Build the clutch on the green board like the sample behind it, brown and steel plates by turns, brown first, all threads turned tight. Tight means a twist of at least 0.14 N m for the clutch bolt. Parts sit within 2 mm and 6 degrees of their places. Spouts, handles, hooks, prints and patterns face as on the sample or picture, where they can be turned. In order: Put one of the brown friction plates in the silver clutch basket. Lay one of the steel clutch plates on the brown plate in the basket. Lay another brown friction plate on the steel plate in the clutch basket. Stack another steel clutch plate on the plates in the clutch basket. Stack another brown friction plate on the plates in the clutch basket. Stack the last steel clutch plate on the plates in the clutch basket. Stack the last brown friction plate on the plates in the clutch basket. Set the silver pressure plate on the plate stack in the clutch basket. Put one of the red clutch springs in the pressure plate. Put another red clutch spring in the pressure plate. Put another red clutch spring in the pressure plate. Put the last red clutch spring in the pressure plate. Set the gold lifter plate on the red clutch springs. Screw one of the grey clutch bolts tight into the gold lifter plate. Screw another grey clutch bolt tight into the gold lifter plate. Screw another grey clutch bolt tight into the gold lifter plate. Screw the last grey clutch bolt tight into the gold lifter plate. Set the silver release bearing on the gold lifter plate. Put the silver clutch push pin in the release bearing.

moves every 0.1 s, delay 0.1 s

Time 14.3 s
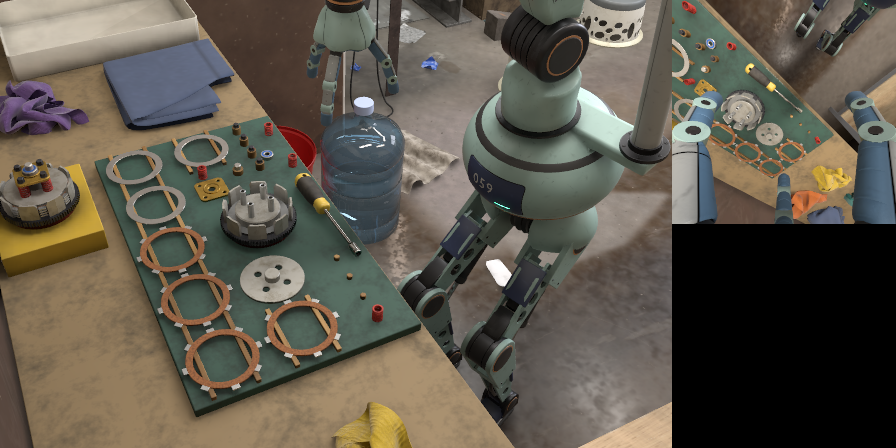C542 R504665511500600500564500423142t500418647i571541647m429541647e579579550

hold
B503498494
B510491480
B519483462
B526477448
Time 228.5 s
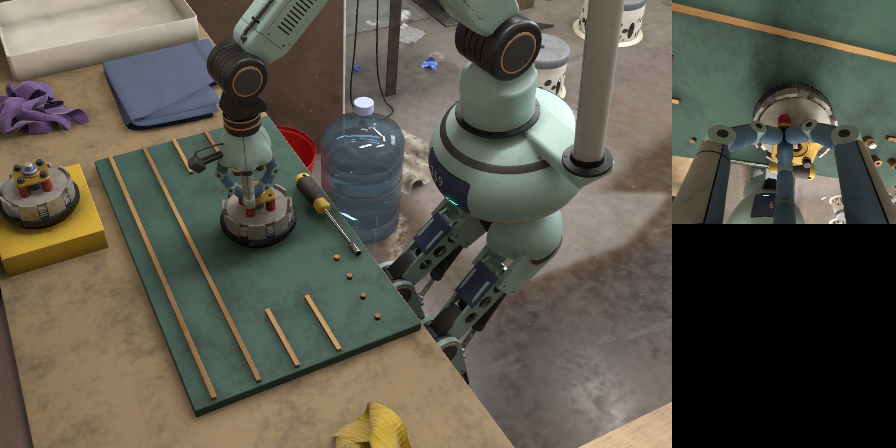C542 R464711498500600499489501599005t500489634i510505634m492506634e524597535

R499501500t500496500i504502500m496502500
Rt500491499i507504499m492504499
Rt500494499i505503499
Rt500497499i502502499m496501499
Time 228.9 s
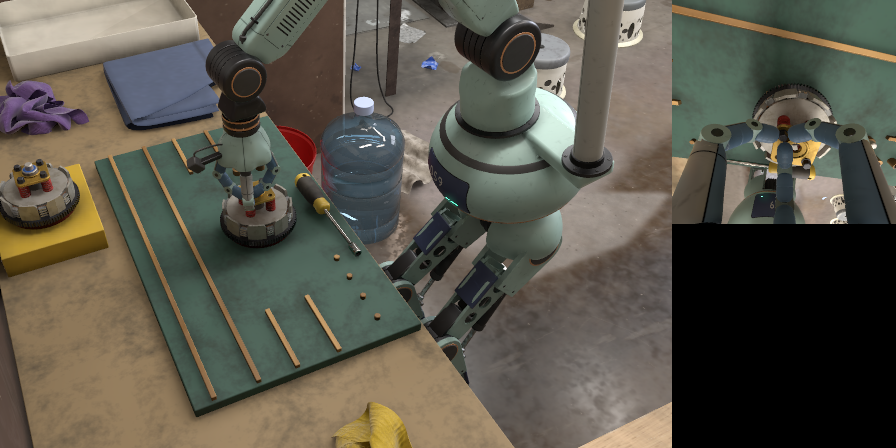C542 R463712498500600499490501599016t500483634i514507633m488508633e524597535

Rt500501499
hold
hold
R500495500
R500490503500497500500
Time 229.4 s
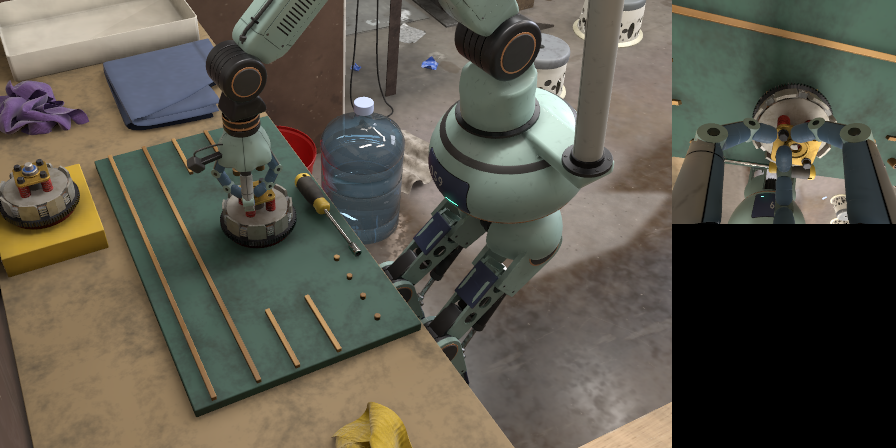C542 R463711498500600499490501599018t500483632i515508633m485509633e524597535

R498491515500485500500
R496495529500472500500
R494499538500464500500
R494501540500460500500
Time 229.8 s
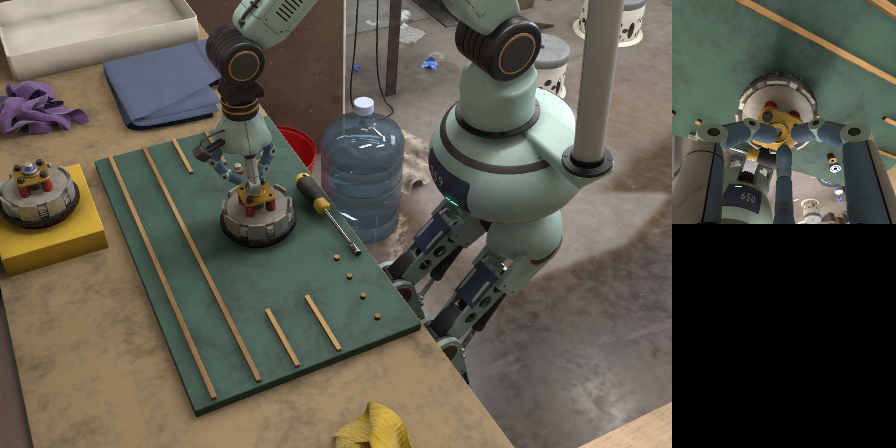C542 R462708507500600499462501593018t500483632i515508633m485509633e525595538

R494502540500459500500
R495502541501459500500
R494502541501459500500
R494503540500459500500
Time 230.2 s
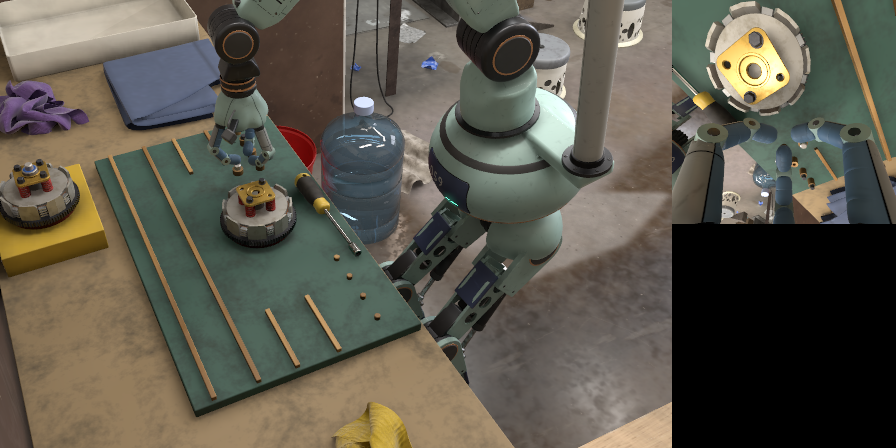C542 R459709525500600500416500554018t500483632i515508633m485509633e525593545

R494503541500458500500
R494502541501459500500
R494502541501459501500
R494503540500459501500
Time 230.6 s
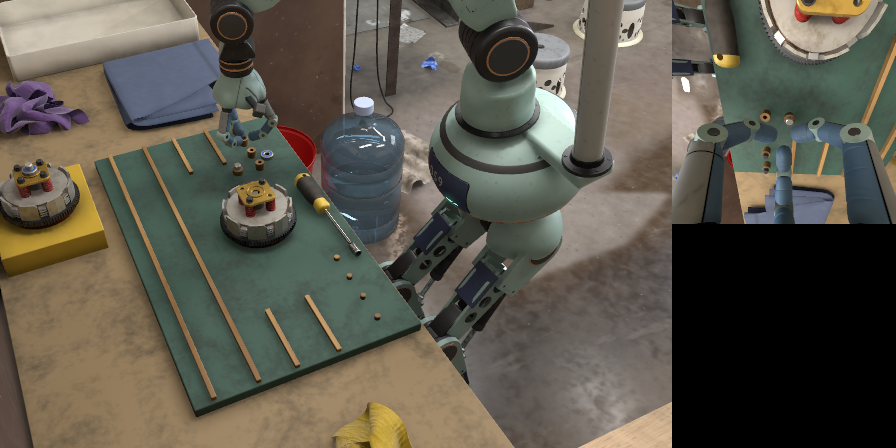C542 R457710542500600499400500496018t500483632i515508633m485509633e524592551

R494503540500458500500
R494504539501460500500
R494510538501461500500
R495517534501465500500
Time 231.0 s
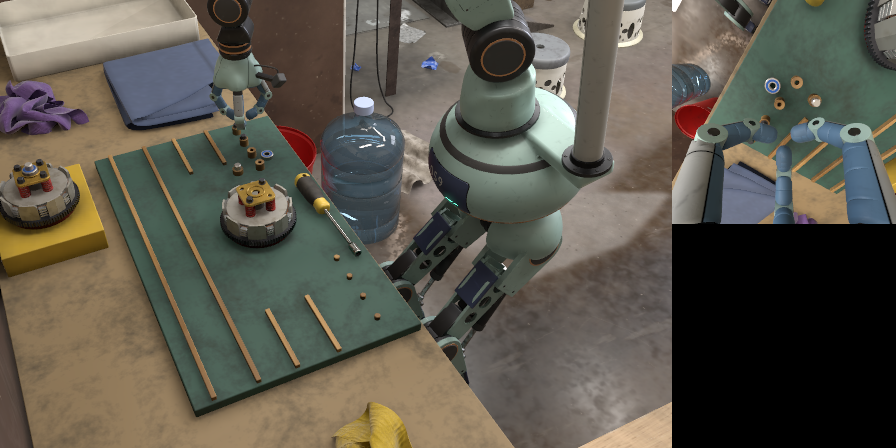C542 R454712560499600499420499440018t500483632i515508633m485509633e522593557

R497522522501477501500
R499521511500489501500
R500514503500496500500
R500506501
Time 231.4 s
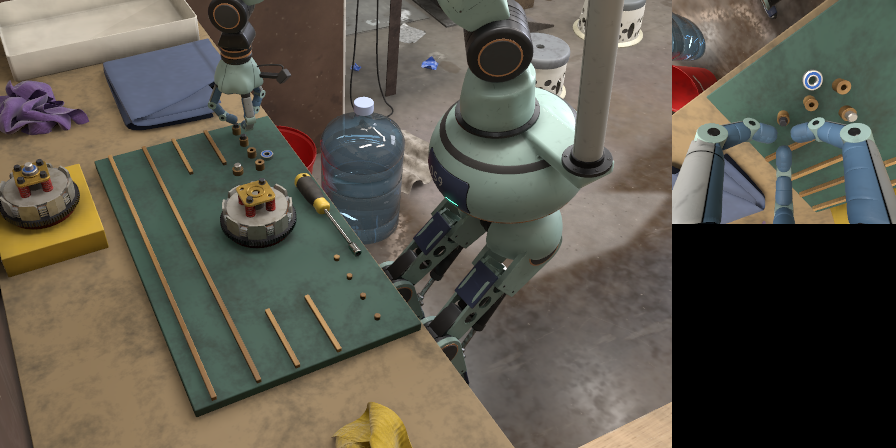C542 R453721568499600499441499419018t500483632i515508633m485509633e516597561

hold
hold
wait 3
R500506499
R499512499500499500500
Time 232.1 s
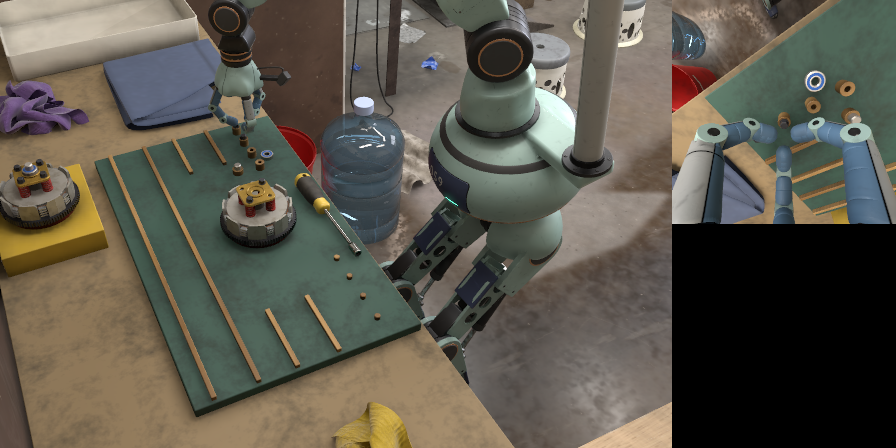C542 R453721568499600499441499419018t500483632i515508633m485509633e516598561

R499516499
R499517500
R500512500
R500506500
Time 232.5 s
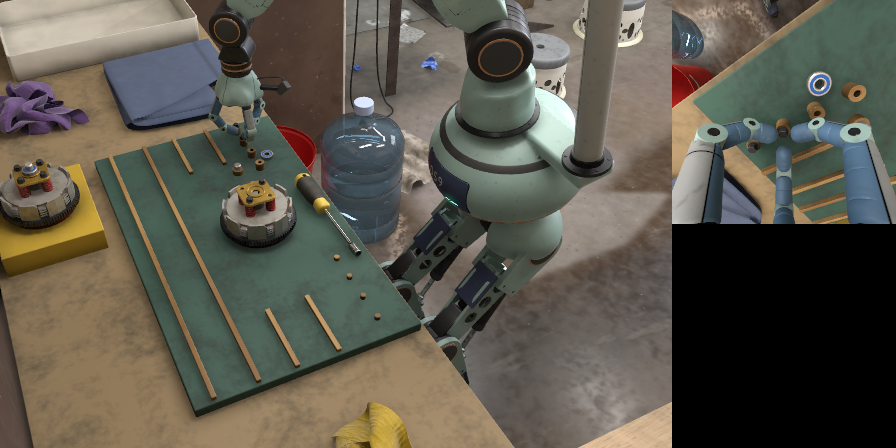C542 R453727568500600499442499419018t500483632i515508633m485509633e512601561

hold
hold
hold
Rt500505501i495498500m505497500
hold
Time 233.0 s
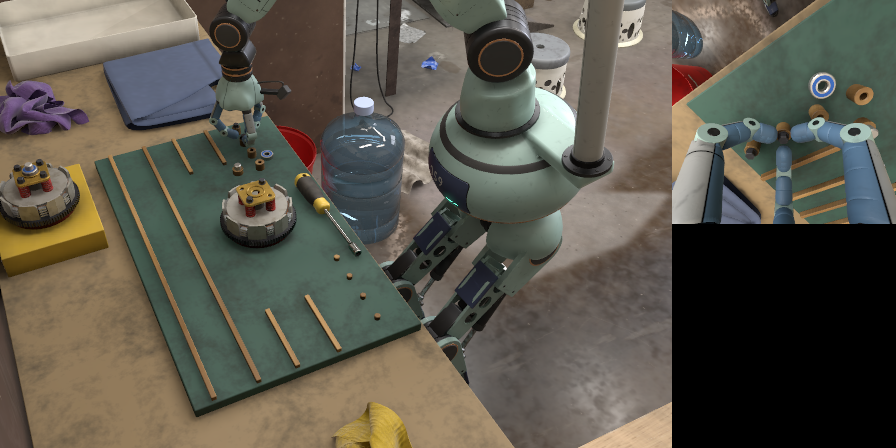C542 R453729568499600499442499419018t500483632i515508633m485509633e511601561

Rt500505500i495497500
Rt500505500i495497500m505497500
Rt500505500i495497500m505497500
Rt500501498i498499498m502499498
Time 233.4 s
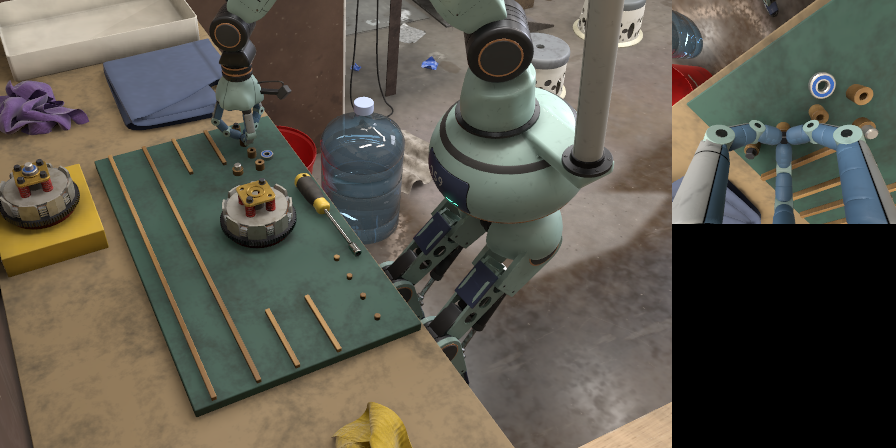C542 R453729568499600499442499419007t500489634i510506634m490506634e511601561

Rt500503496i495497495m505497495
Rt500505495i493495493m507496493
hold
Ri492496494
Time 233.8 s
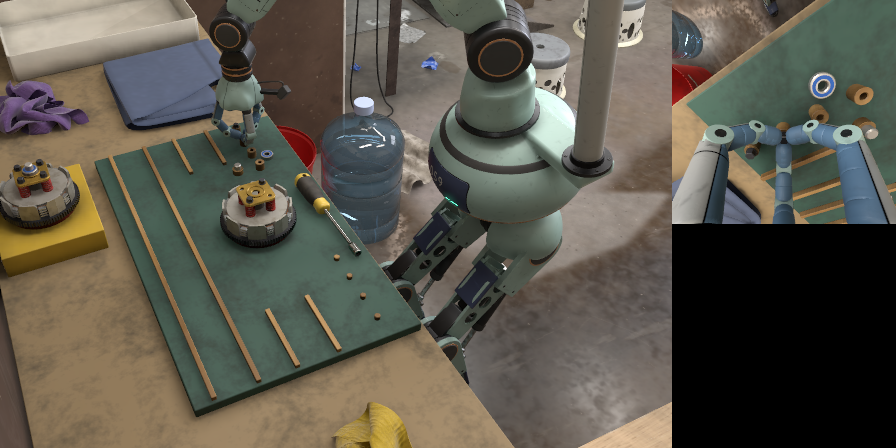C542 R453729568499600499442499419007t500489633i510506633m490506633e511601561

hold
hold
R500495500
R500488500
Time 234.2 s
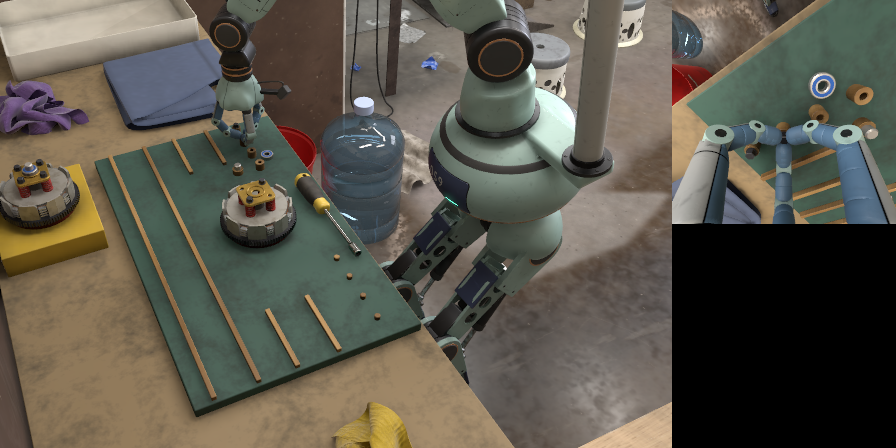C542 R453729568499600499442499419007t500489633i510506633m490506633e511601561

R500479500
R500472500
R501468498500498500500
R501468495500495500500
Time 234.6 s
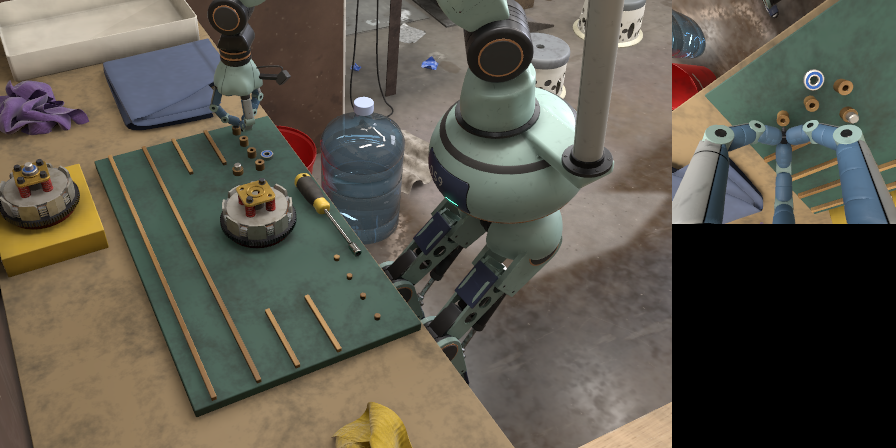C542 R453719568499600499442499419007t500489633i510506633m490506633e516597561

R501469486500485500500
R502473477500475499500
R503482469501467499500
R503492464500462500500
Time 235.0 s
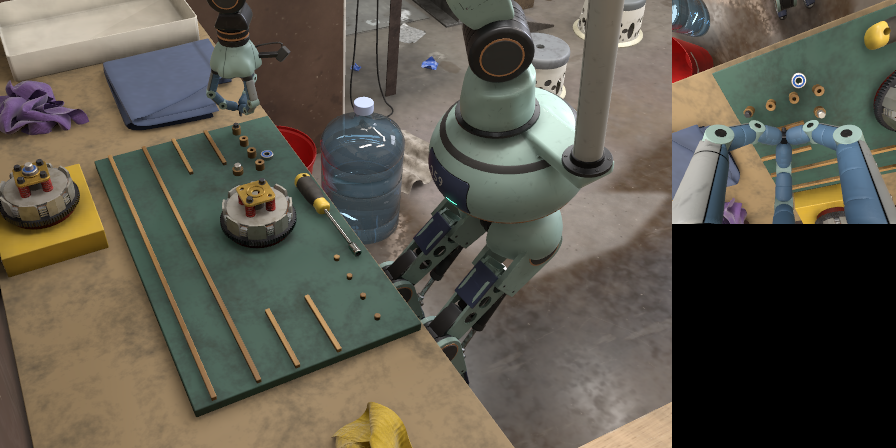C542 R453706560499600499466499406007t500489633i510506633m490506633e523592558

R504497462500460500500
R504499462500460500500
R504499461500459500500
R503499462500459500500
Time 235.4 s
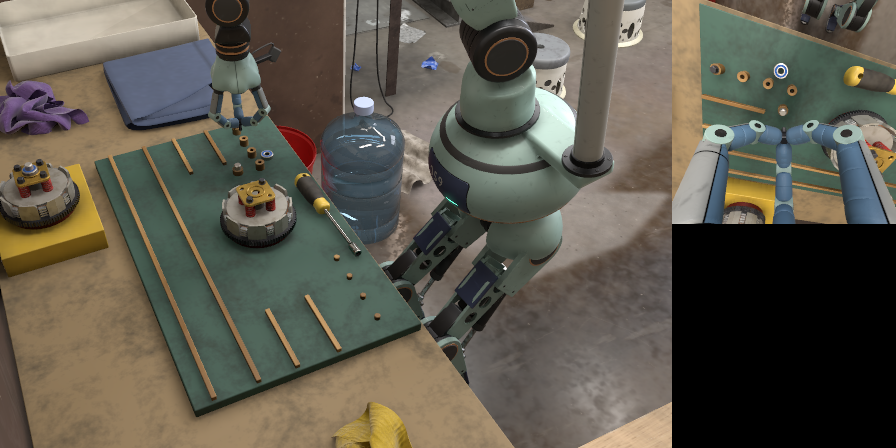C542 R455705544499600500526500403007t500489633i510506633m490506633e526591553

R503499462499459499500
R504499463499460499500
R504499462500459500500
R504499462500459500500
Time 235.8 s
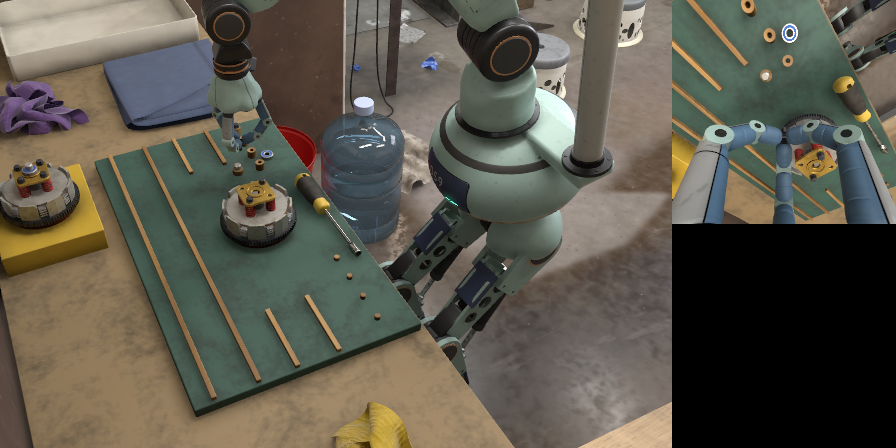C542 R457704527500600500577500436007t500489633i510506633m490506633e526592547

R504500462499460500500
R503500465499462500500
R503502470499467499500
R502503477500475499500
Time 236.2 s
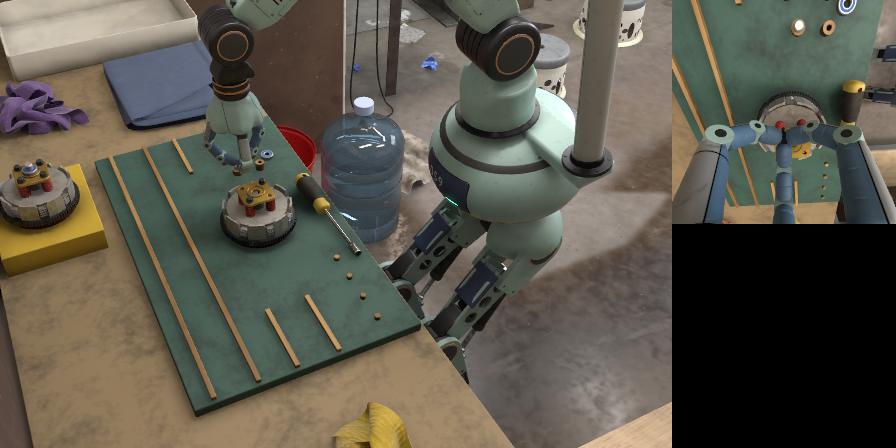C542 R458704513500600500599500484007t500489633i510506633m490506633e525593542

R501504487500486500500
hold
R500501500
R500501501499501500500
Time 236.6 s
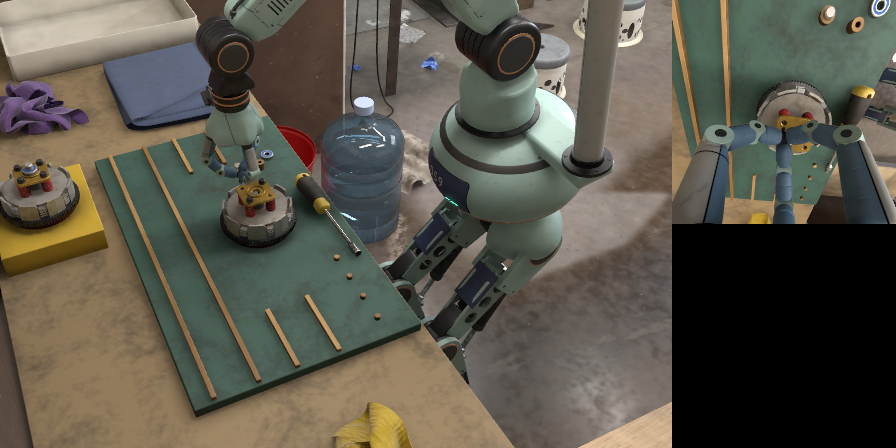C542 R459705507501600500600499508007t500489633i510506633m490506633e524595539

hold
hold
hold
R500503500
R500506500
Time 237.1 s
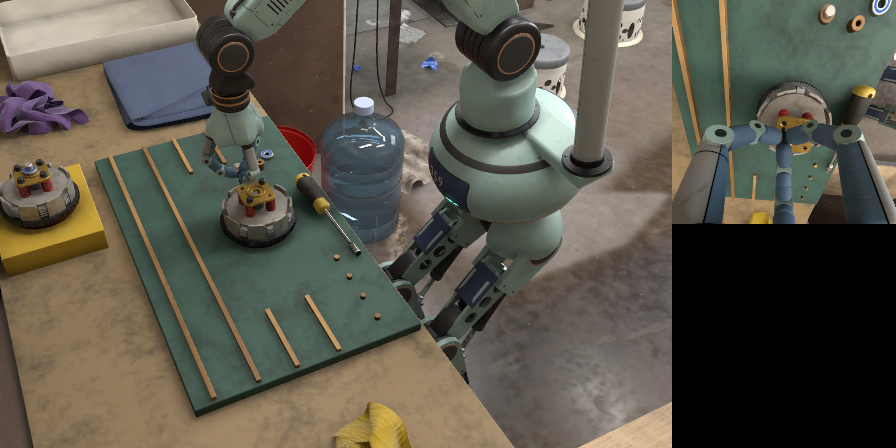C542 R459706507501600500600499507007t500489633i510506633m490506633e524595539

R500507500
R500507500
R500506500
R500506500
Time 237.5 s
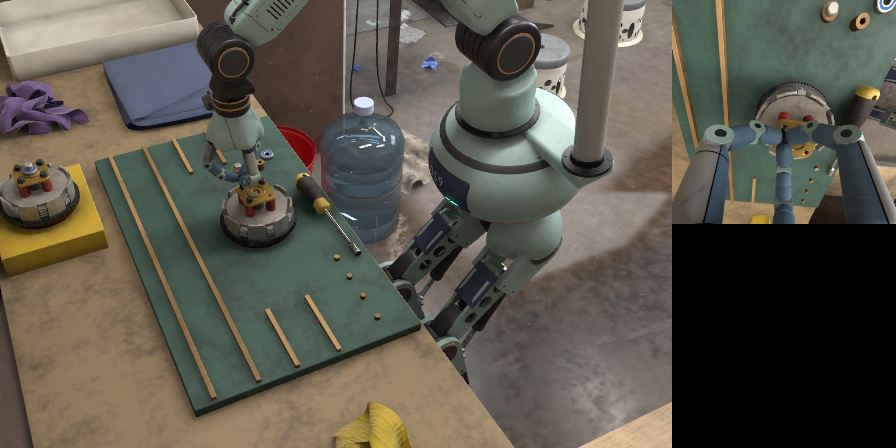C542 R459708507501600500600499507007t500489633i510506633m490506633e523596538

R500506500
R501506500
R501505500
R500503500
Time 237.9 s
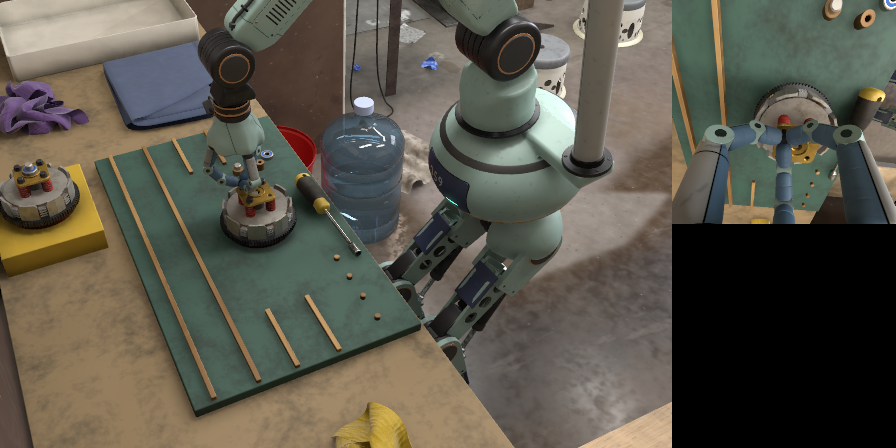C542 R459711507501600500600499507007t500489633i510506633m490506633e522597538

hold
hold
R500500500500511500500
R500500500500524500500t500503498i492495493
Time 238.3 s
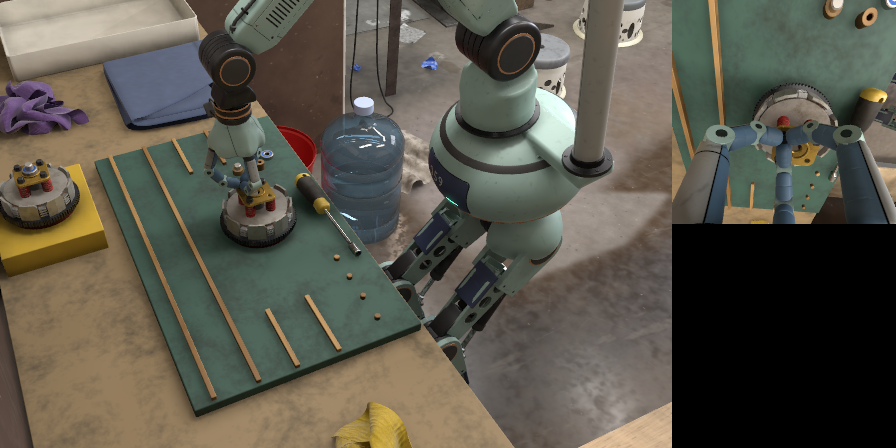C542 R459712507501600500600499507006t500490632i510506633m491505632e522597538

R500500500500538500500
R499500500500549500500
R499500500501554500500
R499500500501556500500
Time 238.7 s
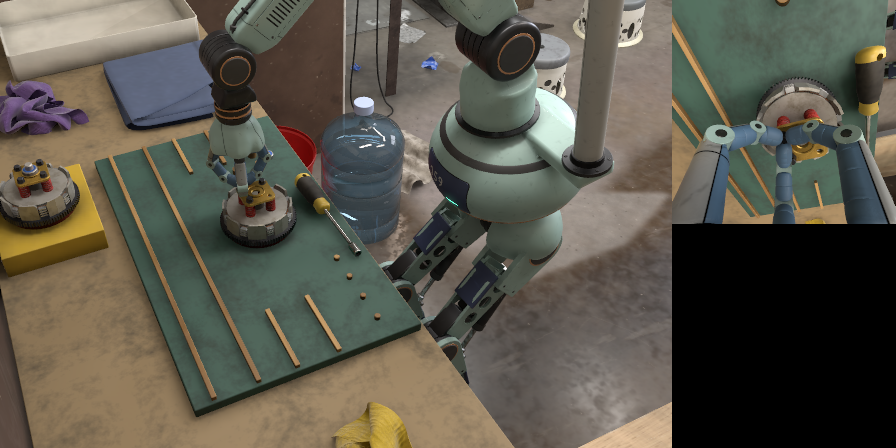C542 R459712507501600499590499456006t500489632i510506633m491505632e522597538

R499500500500555500500
R499500500500556500500
R499500500500556500500
R500500500500556500500
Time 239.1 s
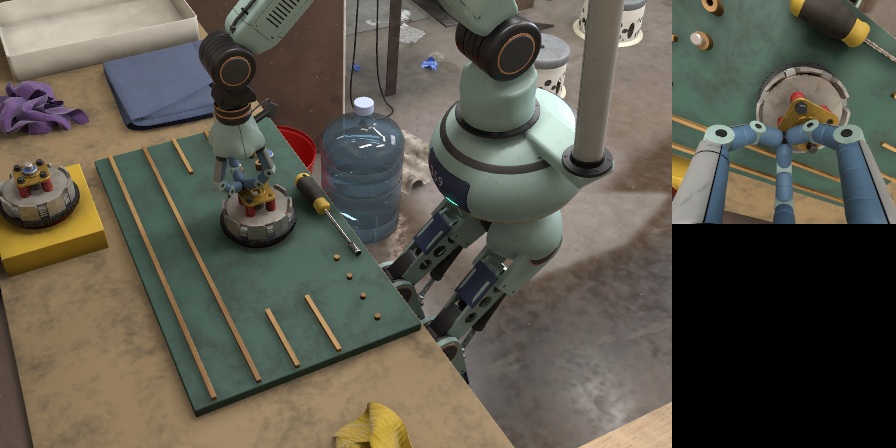C542 R459712507501600499528499404006t500489632i510505633m491506632e522597538

R500500501501555500500
R500500501501555500500
R500500500500555500500
R500500500500555500500
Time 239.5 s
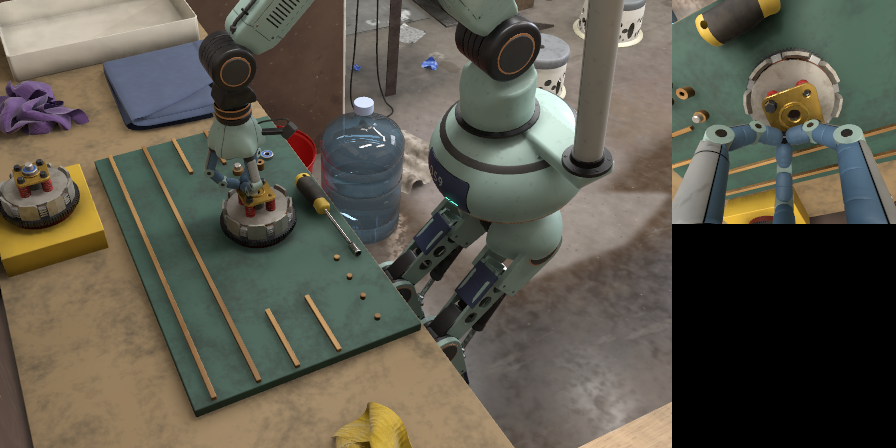C542 R459712507500600500448500415006t500489632i510505633m491505632e522597538

R500500501500555500500
R500500500500555500500
R500500500500556500500
R500500500501555500500
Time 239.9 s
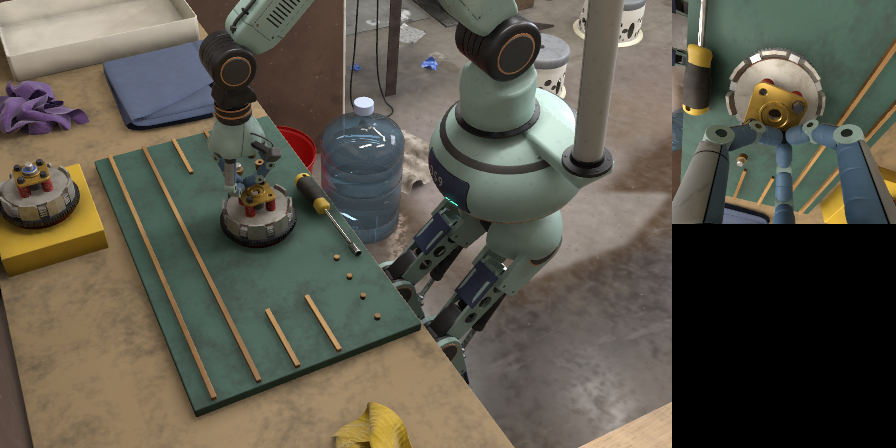C542 R459712507500600499402500480006t500489632i510505633m491505632e522597538

R500500500501554500500
R500500500500555500500
R500500500500555500500
R500500500500555500500
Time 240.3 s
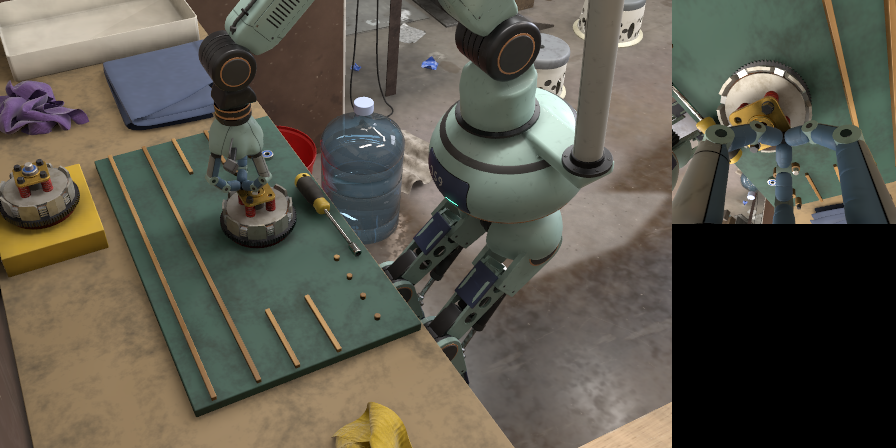C542 R459712507500600500419500559005t500489632i509505632m491505632e522597538

R500500500500555500500
R500500500501555500500
R500500500501555500500
R500500500500551501500
